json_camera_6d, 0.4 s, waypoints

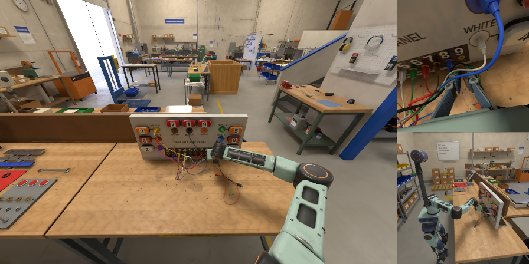R 98 176 910, 0 29 96, 100 -2 1, 13. Base. Head 0 34. Camera 730, 0 -83 -56
{"arm": {"position": [0.098, 0.176, 0.910], "rotation": [-0.024, -0.957, 0.290, 1.000, -0.023, 0.010], "gripper": 0.013}, "base": [0.000, 0.000, 0.000], "head": [0.000, 0.595]}

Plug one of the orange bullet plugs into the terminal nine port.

{"arm": {"position": [0.101, 0.167, 0.916], "rotation": [-0.024, -0.957, 0.291, 1.000, -0.022, 0.009], "gripper": 0.001}, "base": [0.000, 0.000, 0.000], "head": [-0.001, 0.595]}
